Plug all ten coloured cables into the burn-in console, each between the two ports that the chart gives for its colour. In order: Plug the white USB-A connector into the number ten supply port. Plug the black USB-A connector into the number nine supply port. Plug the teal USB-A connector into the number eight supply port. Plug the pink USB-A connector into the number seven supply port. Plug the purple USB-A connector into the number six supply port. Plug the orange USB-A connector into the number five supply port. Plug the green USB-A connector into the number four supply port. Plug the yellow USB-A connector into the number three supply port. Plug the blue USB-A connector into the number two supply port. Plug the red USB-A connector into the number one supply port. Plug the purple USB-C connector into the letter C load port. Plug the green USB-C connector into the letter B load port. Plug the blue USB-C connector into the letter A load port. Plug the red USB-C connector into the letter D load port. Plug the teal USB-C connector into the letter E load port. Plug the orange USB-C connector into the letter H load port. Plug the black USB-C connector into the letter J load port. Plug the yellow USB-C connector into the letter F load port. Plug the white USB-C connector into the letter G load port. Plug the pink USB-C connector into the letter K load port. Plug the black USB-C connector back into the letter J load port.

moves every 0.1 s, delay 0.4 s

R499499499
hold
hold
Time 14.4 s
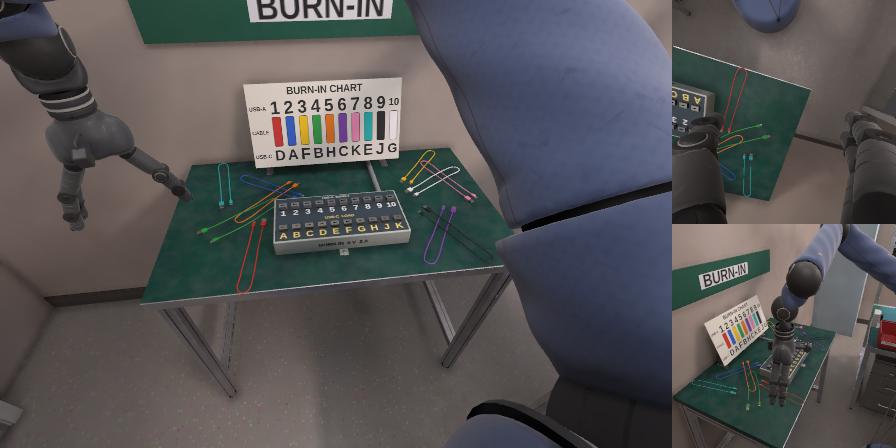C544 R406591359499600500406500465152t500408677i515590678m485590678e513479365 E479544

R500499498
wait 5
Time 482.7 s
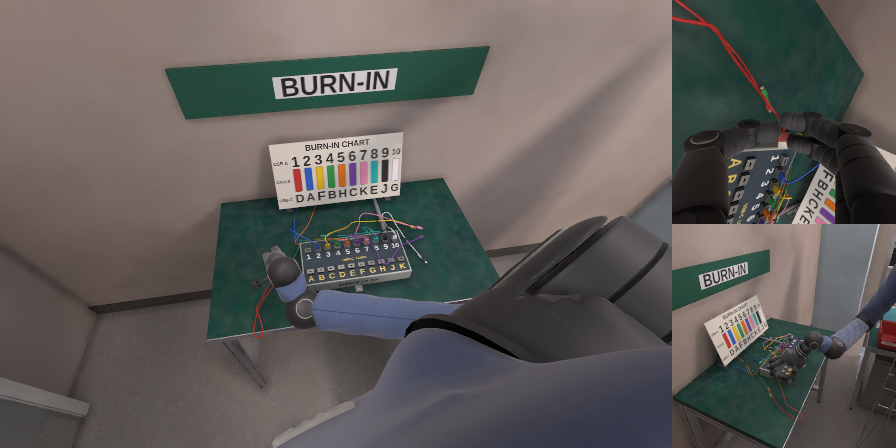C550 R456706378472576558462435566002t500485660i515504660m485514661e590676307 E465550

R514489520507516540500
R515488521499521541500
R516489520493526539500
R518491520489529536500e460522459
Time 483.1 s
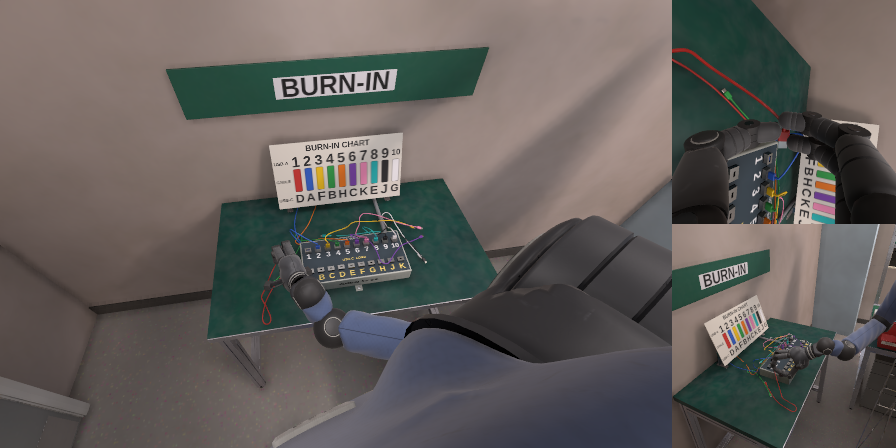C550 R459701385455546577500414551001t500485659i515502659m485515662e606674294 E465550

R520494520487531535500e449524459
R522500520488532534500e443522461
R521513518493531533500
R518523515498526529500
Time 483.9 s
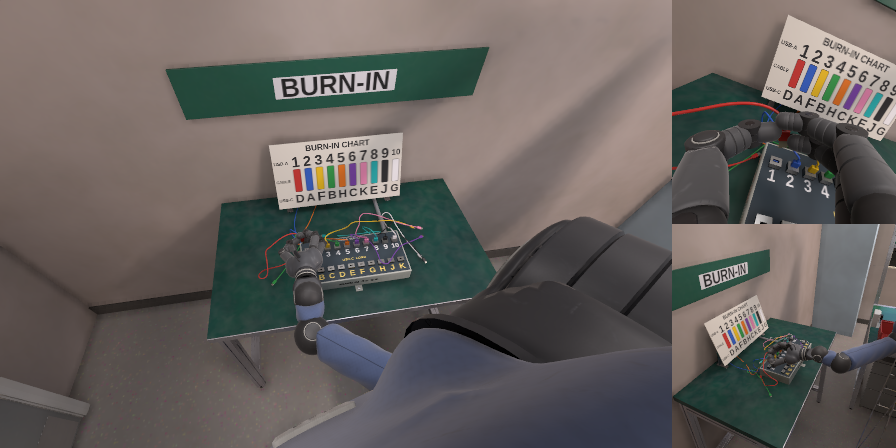C550 R475700403488528595597481517000t500486659i515500657m485515662e577687264 E465550

Rt500506497i500500501m500491496
Rt500505497i500501501m500492496
hold
hold
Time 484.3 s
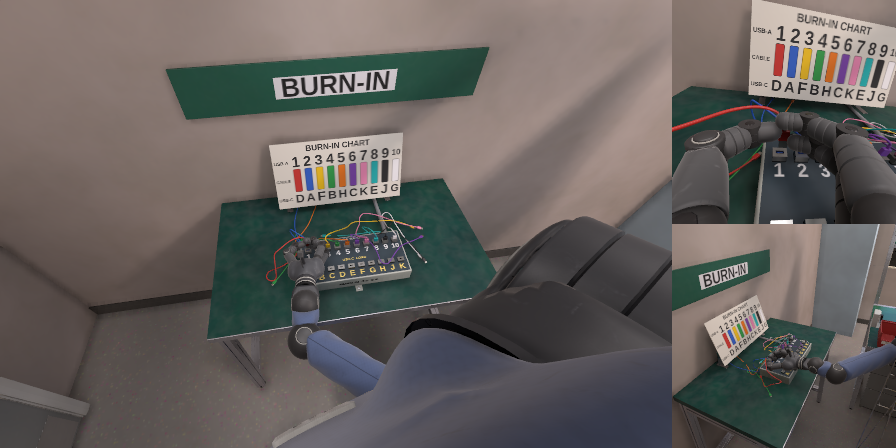C550 R477709404494524597599492508000t500486659i515500657m485515662e572688262 E465550

hold
hold
hold
hold
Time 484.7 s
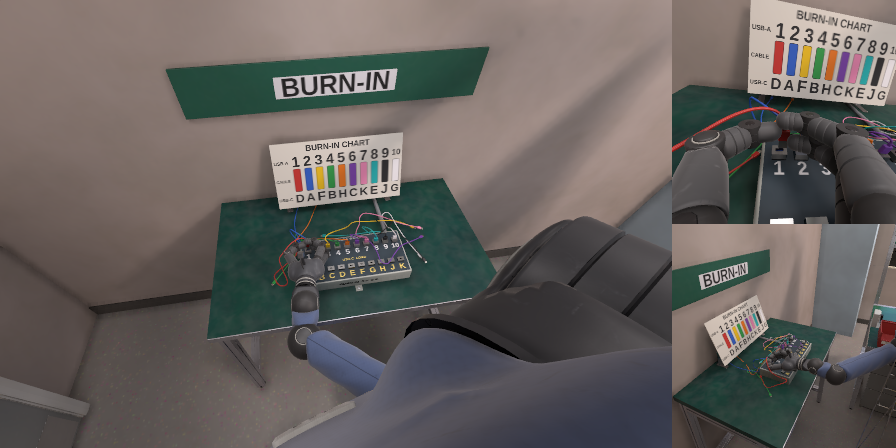C550 R477709404495524597599491508000t500486659i515500658m485515662e572688262 E465550

hold
hold
hold
hold
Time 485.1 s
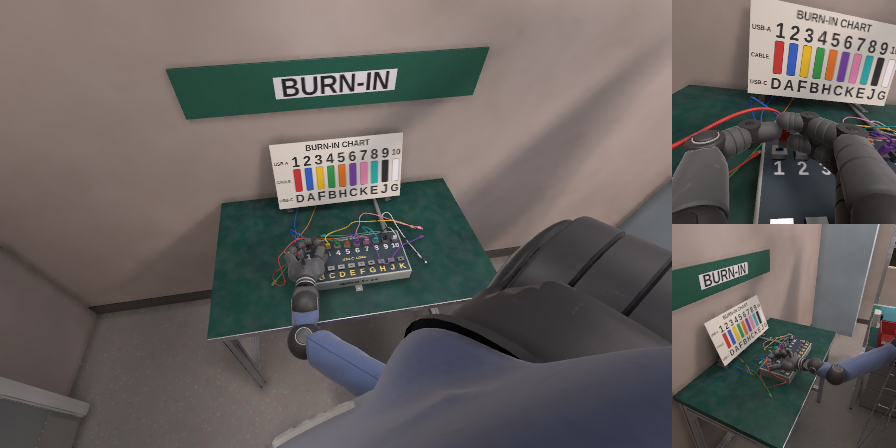C550 R477709404495525597599491508000t500486659i515501658m485515662e572688262 E465550

hold
hold
R499501499501500498500
R498502499501500496500
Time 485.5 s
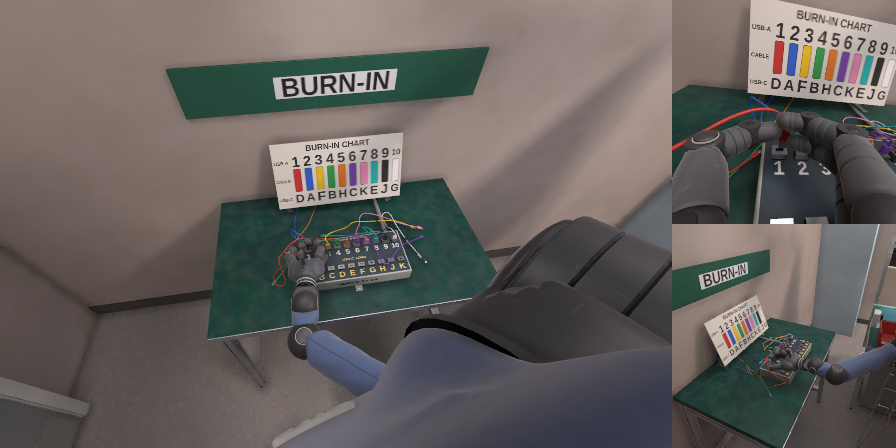C550 R477709404495525597599491508000t500486659i515501658m485515662e572688262 E465550

R497503499502500496500
R498503499502501496500
R498503498501501495500
R498502498501501496500
R499501499
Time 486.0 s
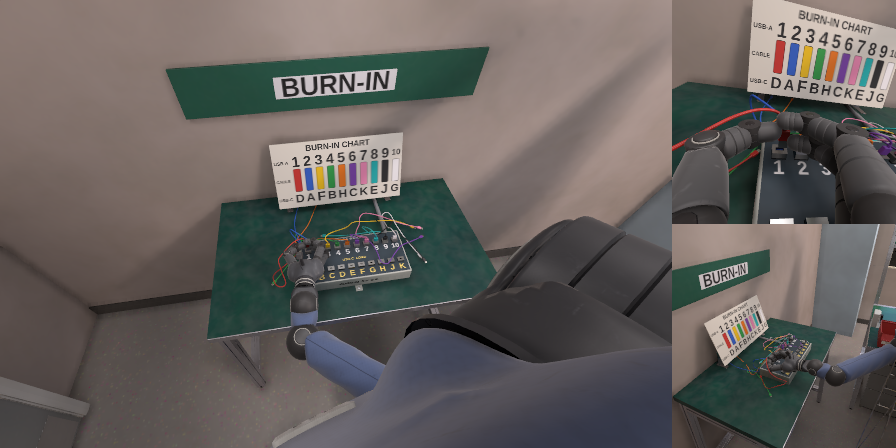C550 R476711405496523597599487508000t500486659i515501658m485515662e571688262 E465550

R500500500500500499500
R500500500
R500500500
hold
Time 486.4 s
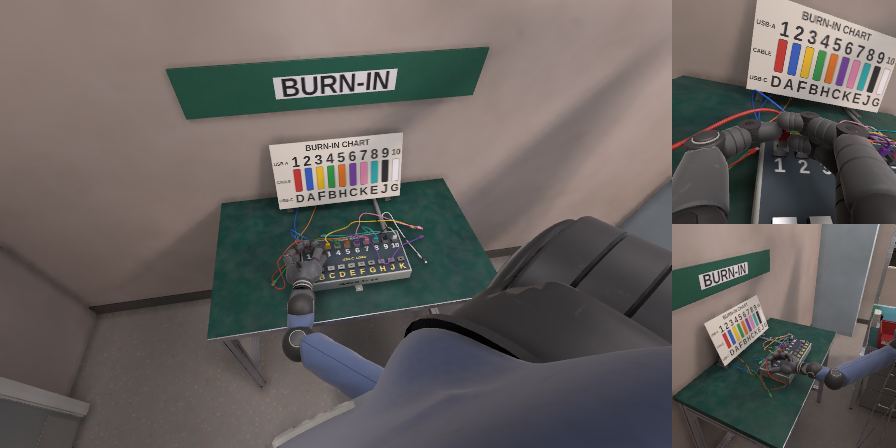C550 R476712405498522598598482506000t500486659i515501658m485515662e569689263 E465550

R500499500
hold
R500499499
R500500499
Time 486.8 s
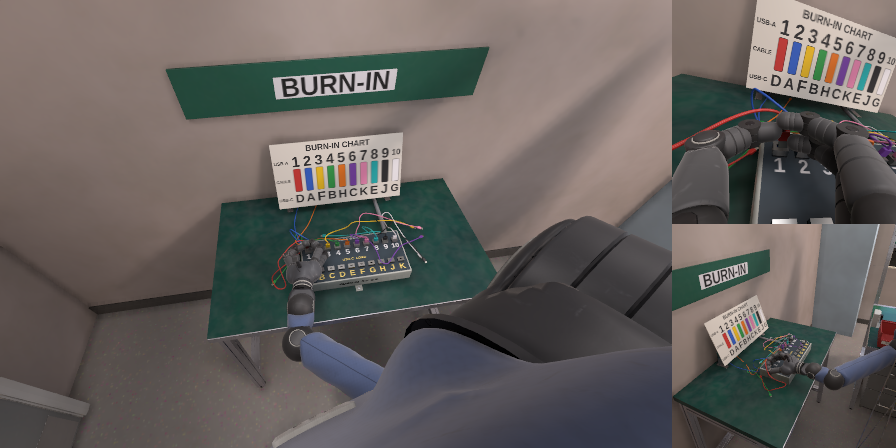C550 R476713405498522597598481506000t500486659i515501658m485515662e569689263 E465550

hold
R500498499i500499500
Rt500506497m500491496
hold
hold
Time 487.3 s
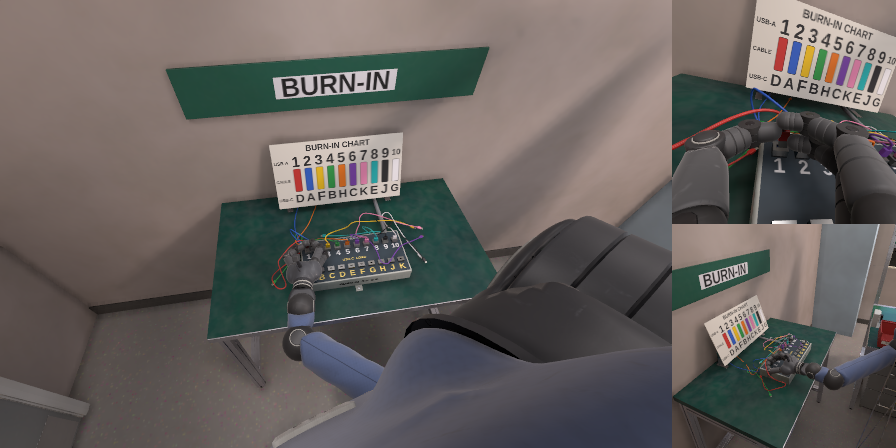C550 R476713405498522598598481506000t500486659i515501658m485515662e569689263 E465550

hold
R499499498
Rt500505497
R500499498501500500500
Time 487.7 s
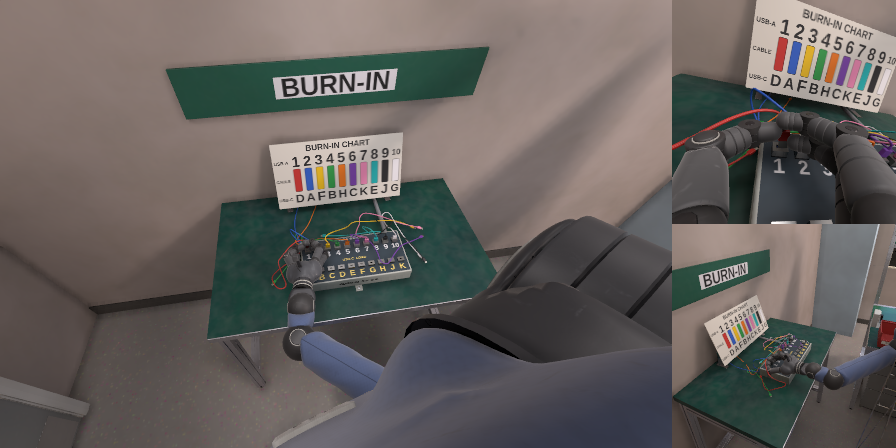C550 R476713405498522597598481506000t500486659i515500658m485515662e569689263 E465550

R500499497502501501500
R499499497
R499499498501500500500
R499499499
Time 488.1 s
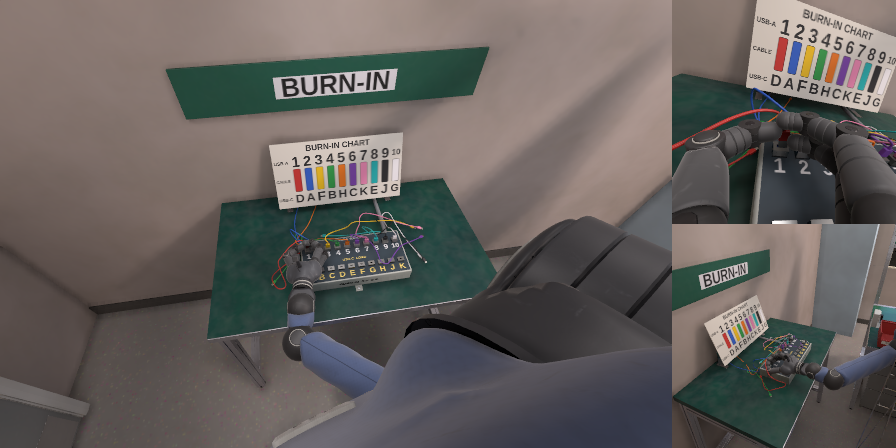C550 R476713405498522598598481506000t500486660i515500658m485515663e569689263 E465550

R499499499500499500500
R499499499
R499499499500499501500m500492496
R499499499500500503500
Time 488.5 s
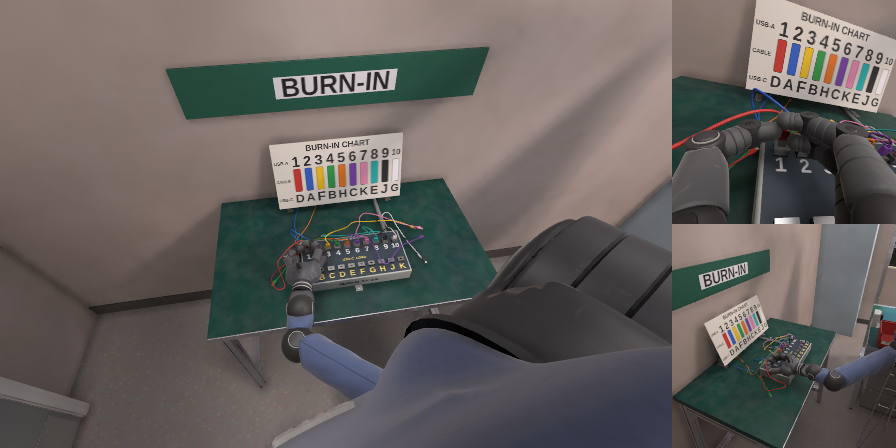C550 R476713405498520598598482505000t500486660i515500658m485515663e568689263 E465550

R500499499499501505500t500506496m500491495
R501499499499500506500t500507496i500499499m500490495
R501499499499499506500i500498499
R501499499499500505500t500508495i500497498m500488494
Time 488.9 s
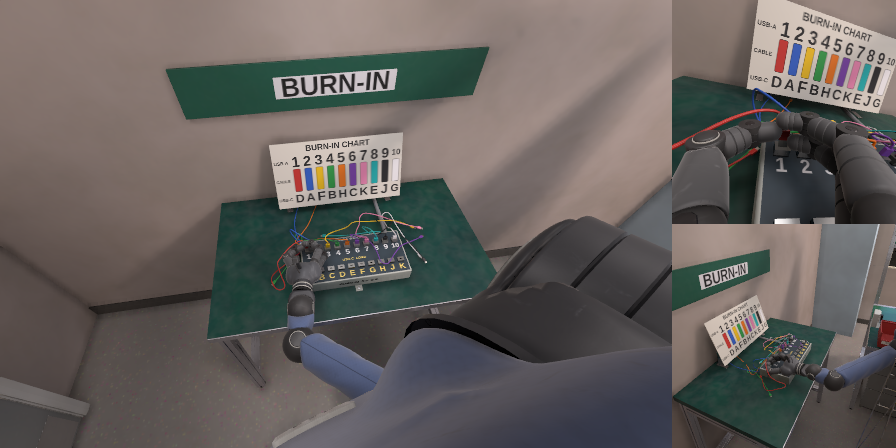C550 R475713405497520598598483507000t500486659i515500658m485515663e569689263 E465550

R501499499500501504500t500506497i500499500m500490495
Rt500506496
R500499499t500507496i500498499m500489494
Rt500508495
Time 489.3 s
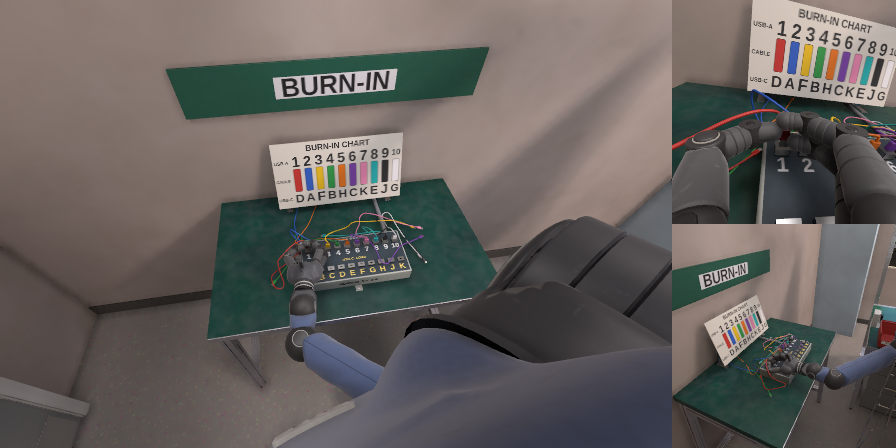C550 R476713405495522597599491507000t500486659i515500658m485515663e570688262 E465550

Rt500509495i500497498m500487493
hold
R500499499497500500500
R500499499494500499500t500509494
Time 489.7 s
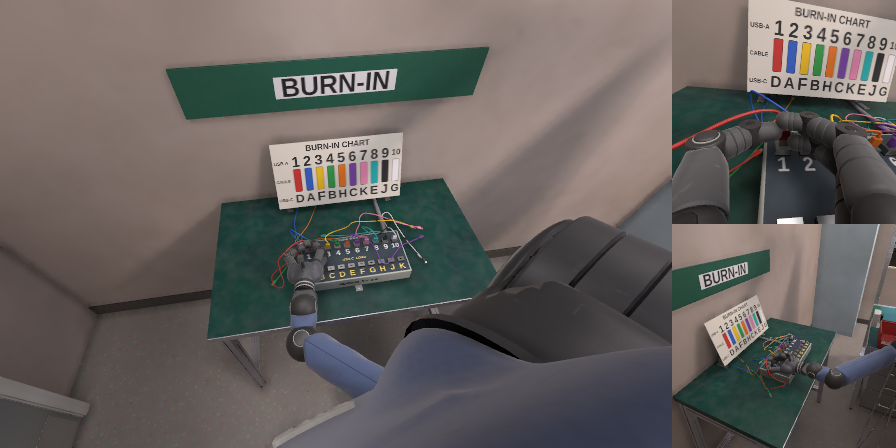C550 R476713405496522598600494506000t500487659i515500658m485515663e570688261 E465550

R500499499493499499500t500508495i500498499m500488494
R500499498493499499500t500505497i500499500m500490495
R500500498493500499500i500501500
R499500499494500499500m500491495
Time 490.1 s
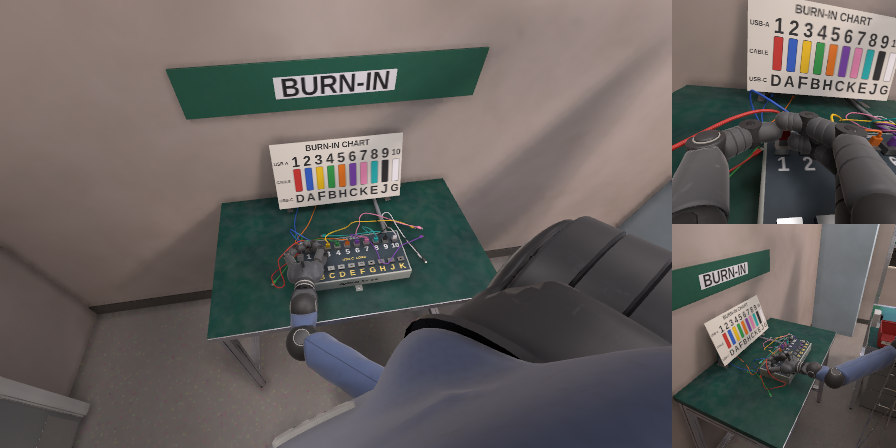C550 R476713405496526597600493506000t500487659i515499658m485516663e569688261 E465550

R499500499494500499500i500499500m500490495
R500500499495499499500t500506496m500489494
R500500499496500499500t500507496i500498499
R500501498497501499500i500498499m500488494
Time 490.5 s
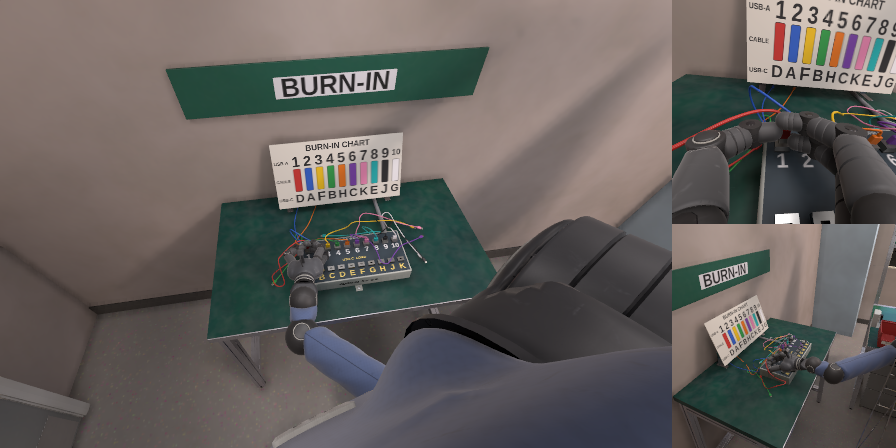C550 R476714405496535593599493507000t500487659i515500658m485516663e568689261 E465550

R499502498t500509495i500497498m500487493
R499502498500499500500
hold
hold
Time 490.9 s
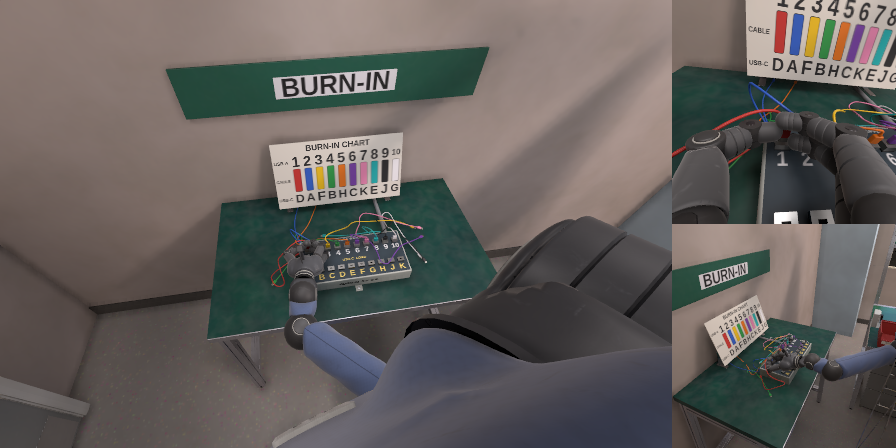C550 R476714405496541591599492508000t500487659i515499658m485516663e567689261 E465550

hold
hold
hold
Rt500510494i500496498m500486492
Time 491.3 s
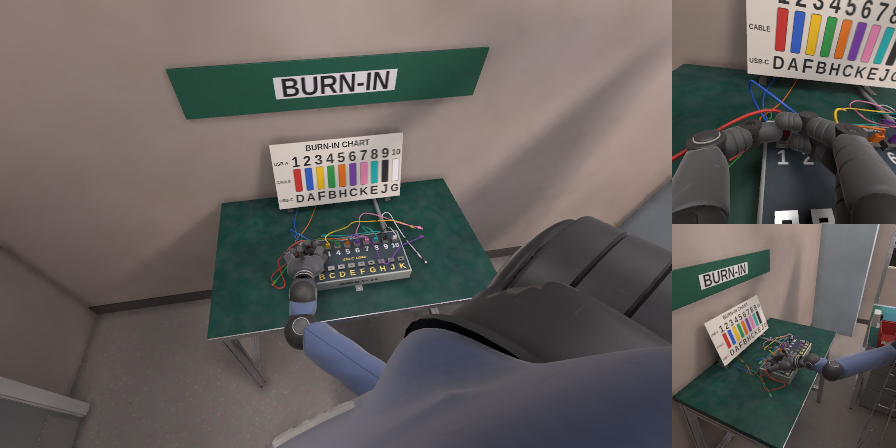C550 R476715405495541591599492509000t500487659i515499658m485516663e567689261 E465550

R500499499t500506495i500502499m500490493
Rt500499498i500511501m500497495
Rt500494500i500518503m500502497
Rt500492501i500517503m500503497
Ri500516503
Rt500497500i500508501m500502500
Ri500502500
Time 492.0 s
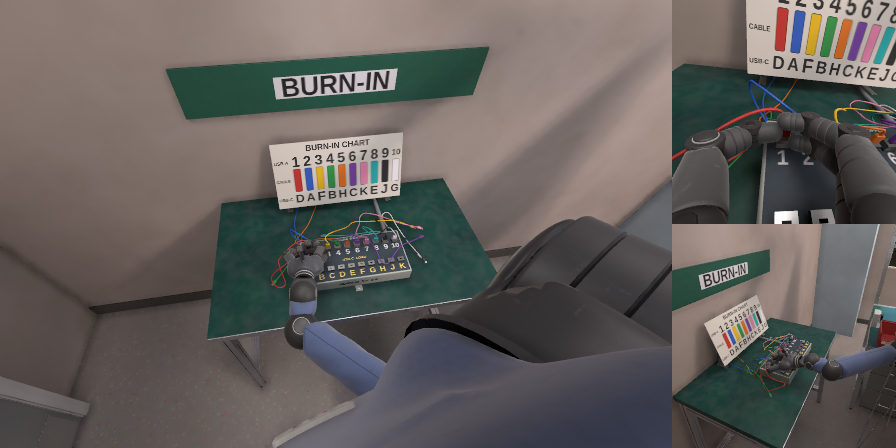C550 R476715405495541591599492509003t500485658i515507658m485515661e568689261 E465550

R500498498t500501500
R501494498i500498500
R501488497e503499502
R501482497503501500500e502500501
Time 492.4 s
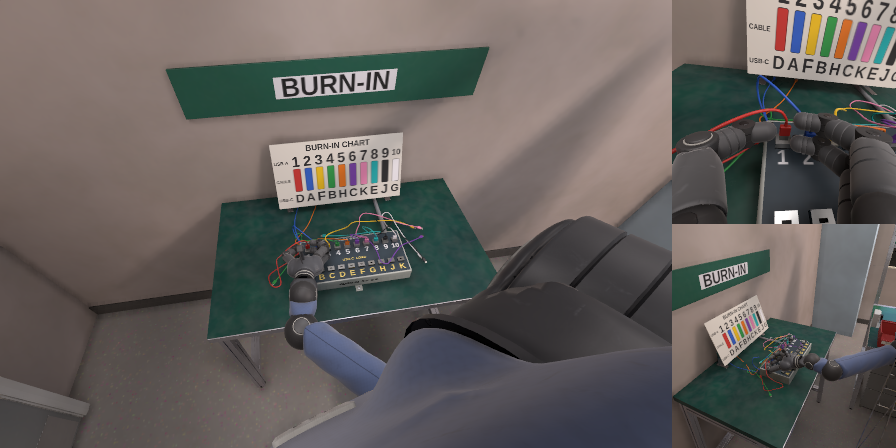C550 R476715405495541591599492509018t500479658i515520660m485519660e568689261 E465550

R500480498507502501500
R497487500508502500500
R494494502507501500500
R494499504504501500500
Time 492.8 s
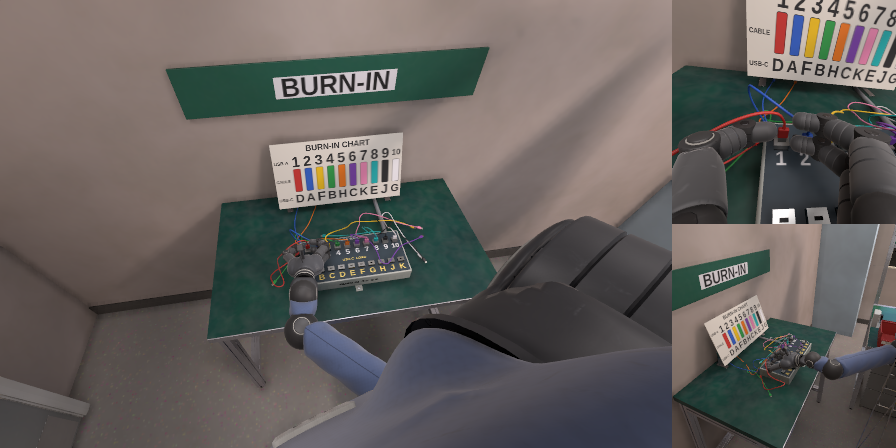C550 R477711404496540592599492508016t500480659i515519660m485519660e568689261 E465550

R494500504
R496499502t500499500
hold
R500498499
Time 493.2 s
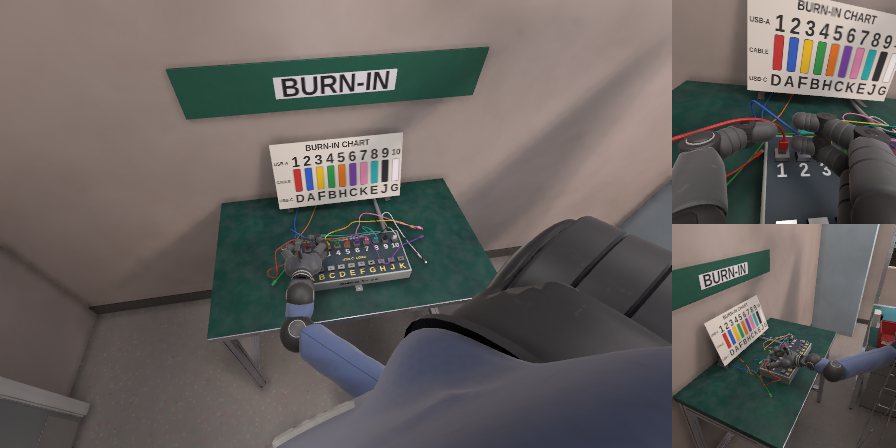C550 R475707406497532595599491506016t500480659i515519660m485519660e566689262 E465550

hold
hold
hold
hold
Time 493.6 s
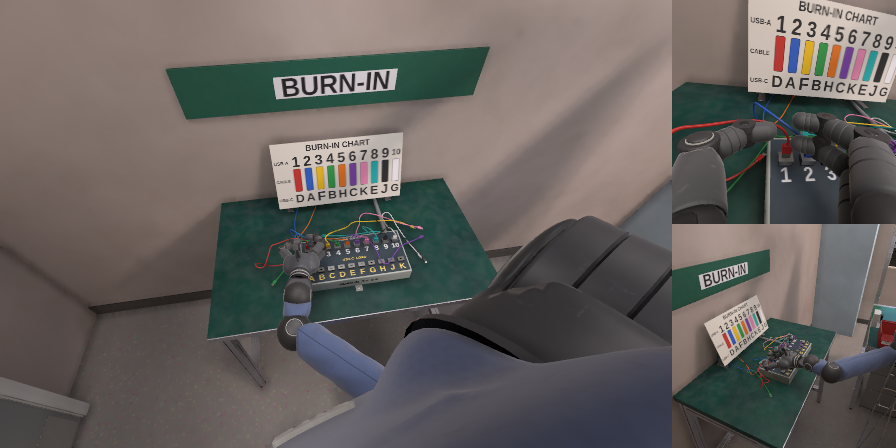C550 R474708406498531595599491505016t500480659i515519660m485519660e565689262 E465550

hold
hold
R499500499
R498502500501500500500
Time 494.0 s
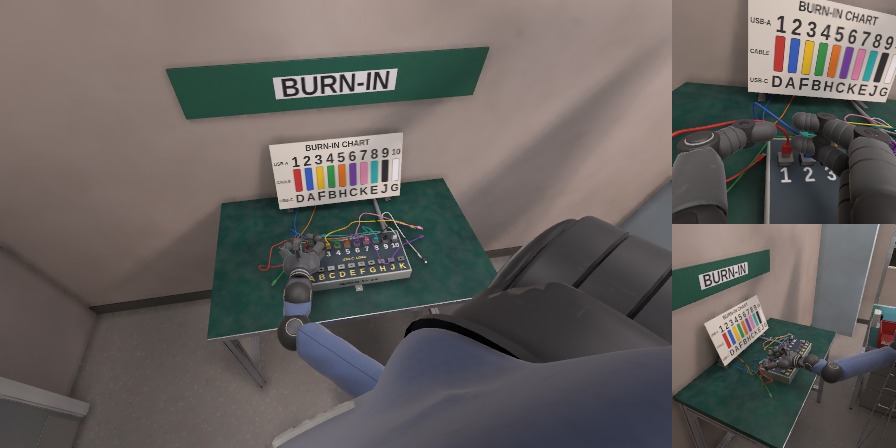C550 R474708407498531595599491505017t500480659i515519660m485519660e565689262 E465550

R498502500
R499502499
R499502498
R499501498
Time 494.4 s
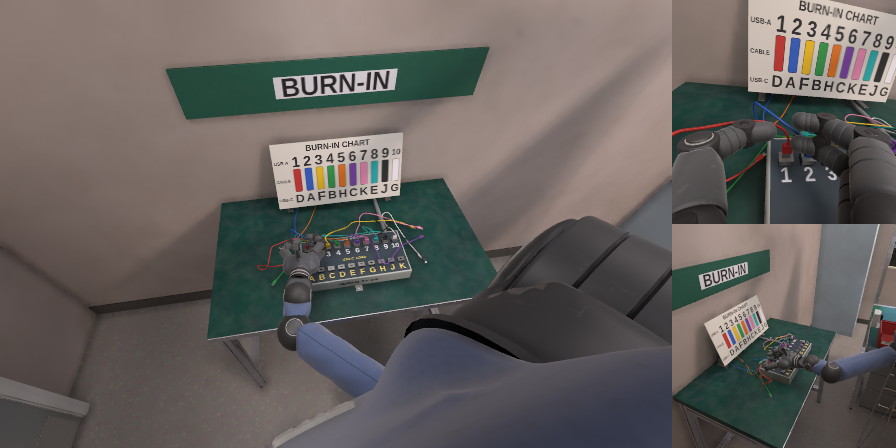C550 R474708407498531595599491505017t500480659i515519660m485519660e564689262 E465550

R499500498
R500500498
R500501497
hold
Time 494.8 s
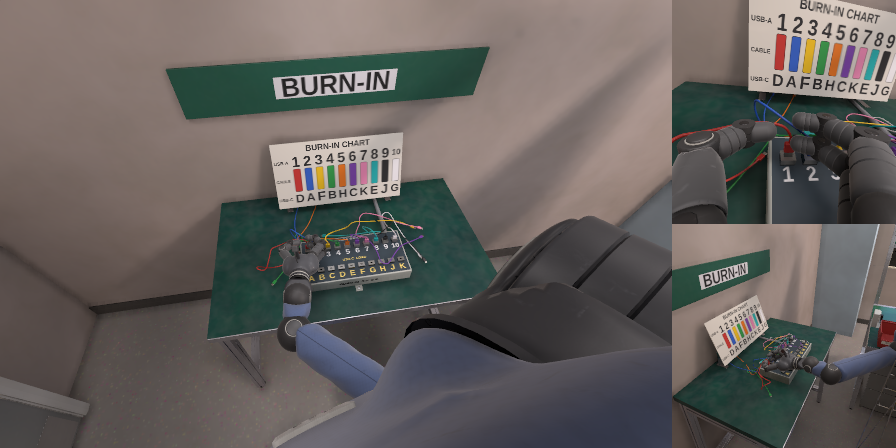C550 R474710407498531595600492505017t500480659i515519660m485519660e564689262 E465550

R500502497
R500502498
R500502498
R500502499
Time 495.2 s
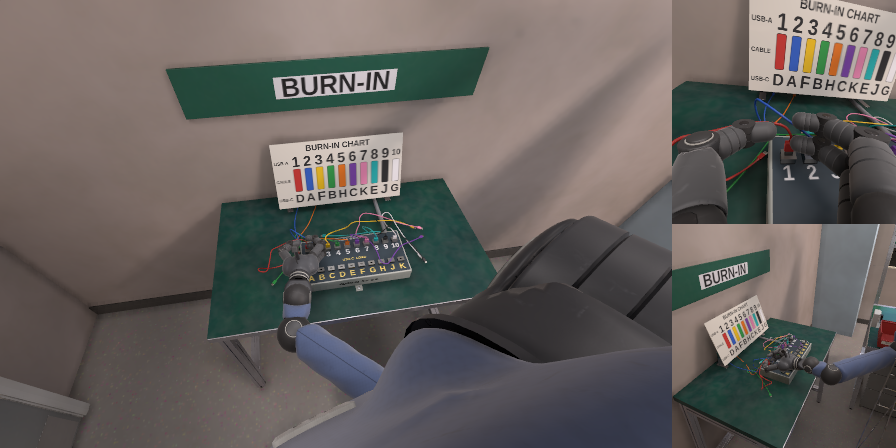C550 R473710407498531595599491505017t500480659i515519660m485519660e564689262 E465550

Rt500501500m500500501
R500502499
hold
Rm500501502
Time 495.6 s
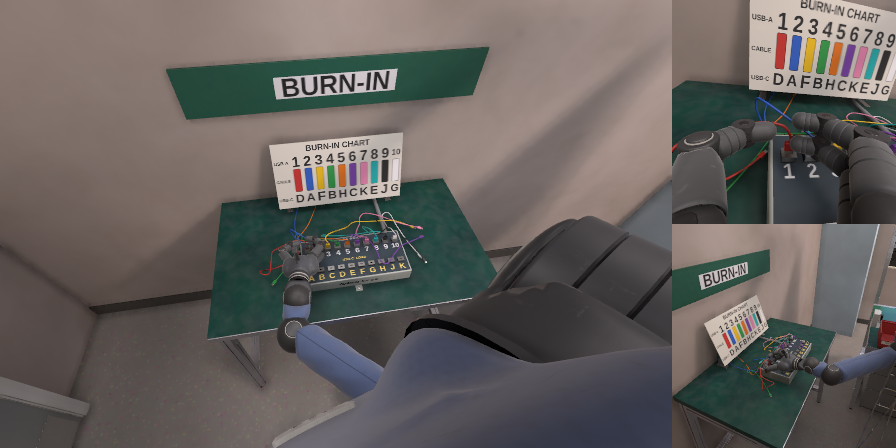C550 R473710406498531595599491505016t500480659i515519660m485518659e564689262 E465550

hold
hold
hold
hold
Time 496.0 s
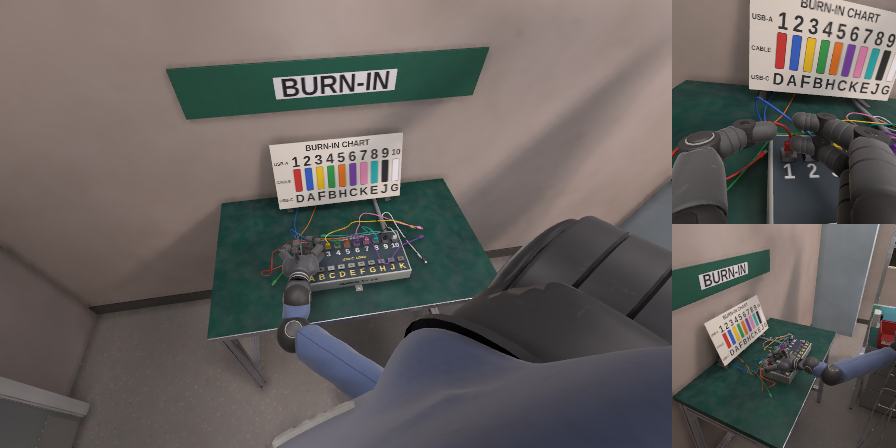C550 R473710407498531595599491505016t500480659i515519660m485518659e564689262 E465550

R500503499
R500504499500500501500
hold
R501505498m500501501
R500506498
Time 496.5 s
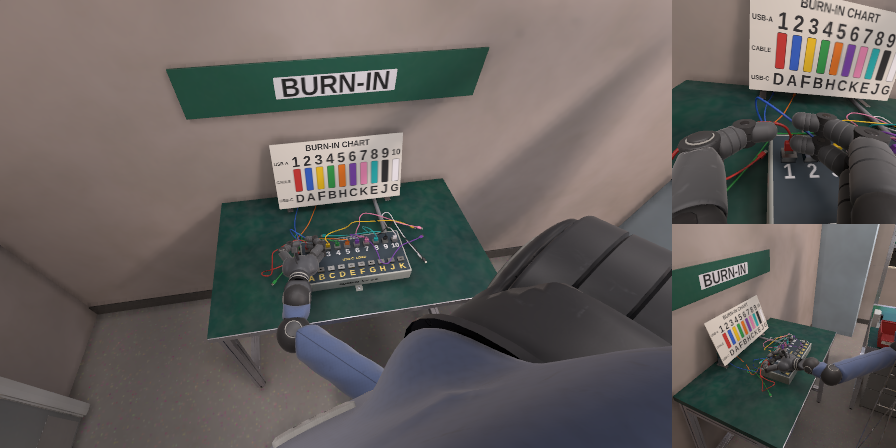C550 R473710407498531595599491505016t500480659i515519660m485518660e564689262 E465550

R500505499
R500504499t500499500
R500504499
hold
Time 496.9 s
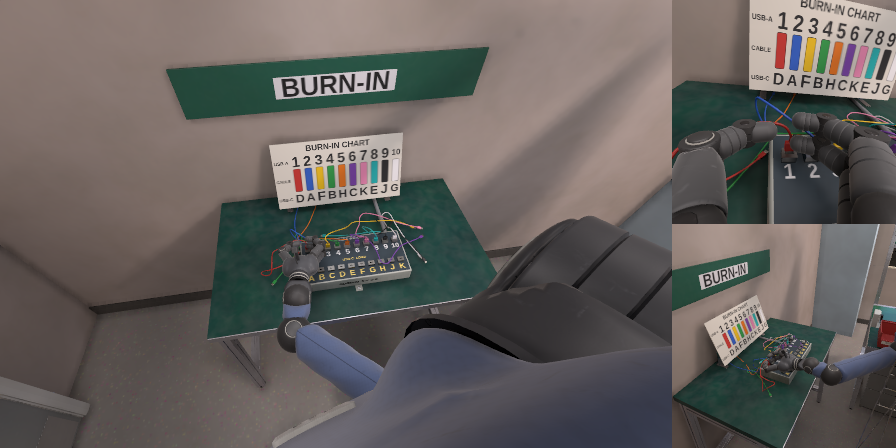C550 R473711407498531595600492505016t500480659i515519660m485519660e564689262 E465550

hold
R500501499e504500503
R500497499m500500502
R502494498
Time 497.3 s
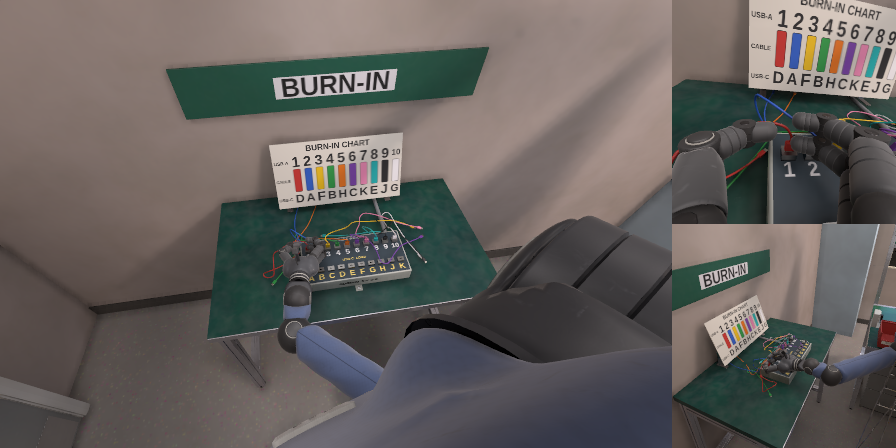C550 R473711407498531595600492505016t500480659i515519660m485519660e564689262 E465550

R504491497
R503493497m500499499
R501496498
hold
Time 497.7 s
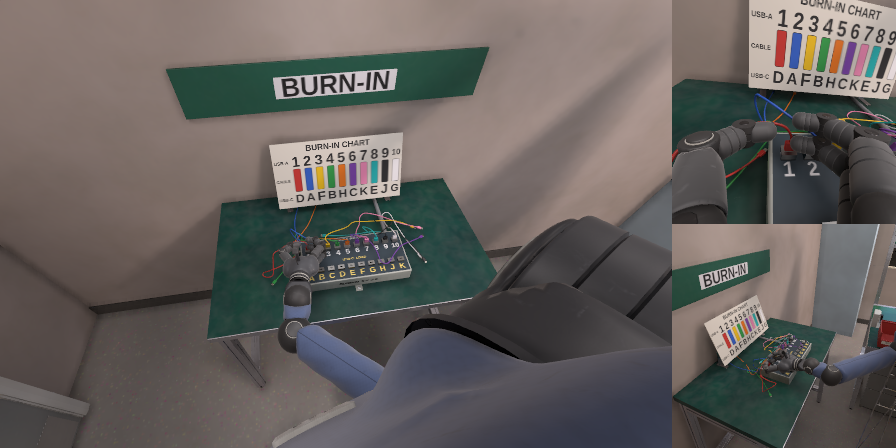C550 R474711406497531595600492505017t500480659i515519660m485519661e565689262 E465550

hold
R500494495
R500488490
R500479482500499499500
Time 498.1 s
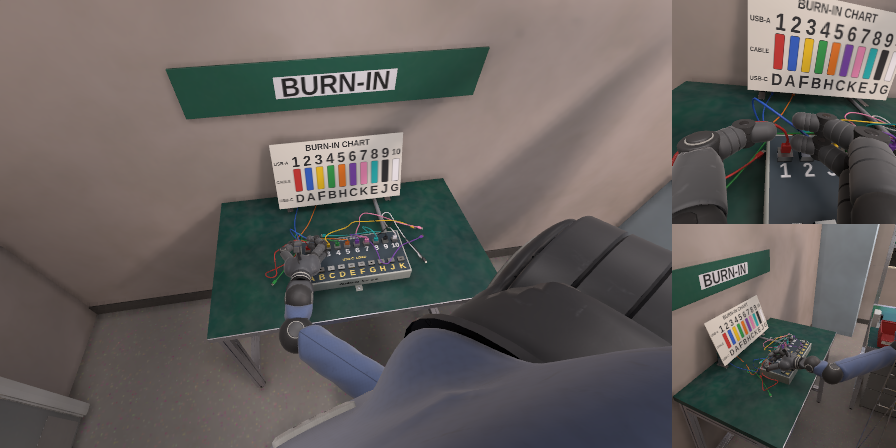C550 R475709406497531595600492505016t500480659i515519660m485519661e566689262 E465550

R502470476499499497500e505498488
R510461476498497494500
R520458482498495492500
R536463494497493487500
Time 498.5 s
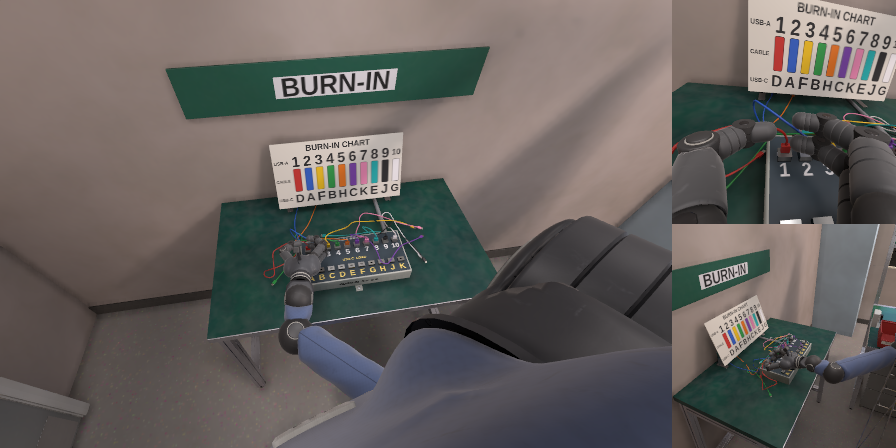C550 R475706403497531595600492506016t500480659i515519660m485518661e566689258 E465550

R550468506496490482500e555488518
R556475515495487478500
R556480519493485474500e557482517
R554485519492484471500e534488497
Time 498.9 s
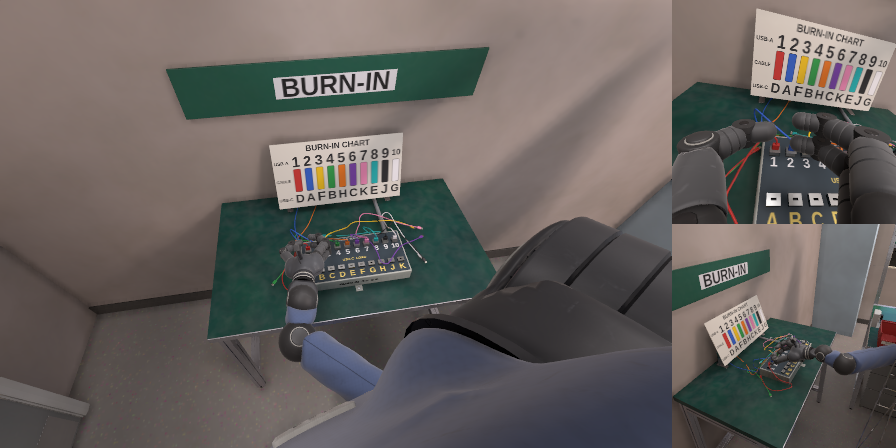C550 R481691395494535594598483512016t500480659i515519660m485518661e575687256 E465550

R551487516492483469500e531488501
R549490515491484468500e544481526
R549493517489485467500e553473547
R550495519486485467500e553469552
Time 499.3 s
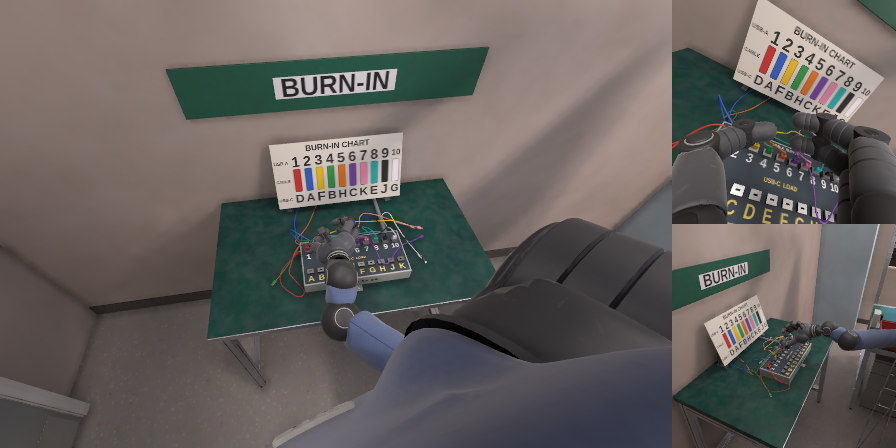C550 R503681401490546588582453534016t500480659i515519660m485518661e596681261 E465550

R553497521483485465500
R554498521481486466500
R548498518480488472500
R540502512480491479500
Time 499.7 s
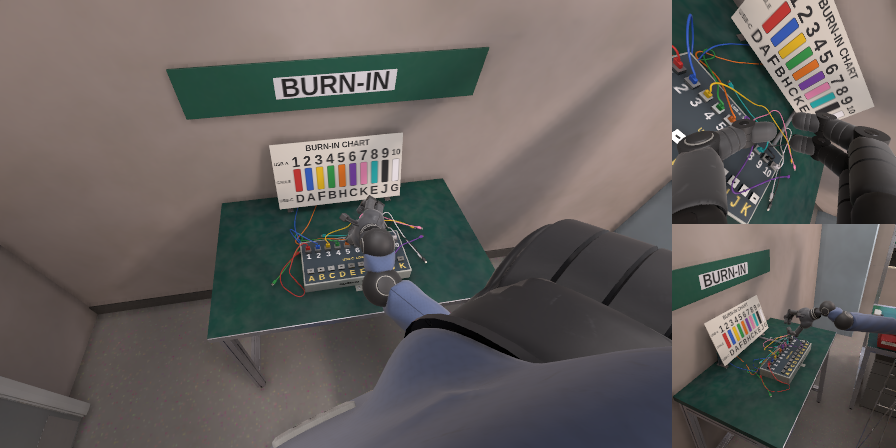C550 R526679409496562578541430558016t500480659i515518660m485518661e617671277 E465550

R539504514480491482500
R545513518477490485500
R547525520474488489500
R544536519474487495500
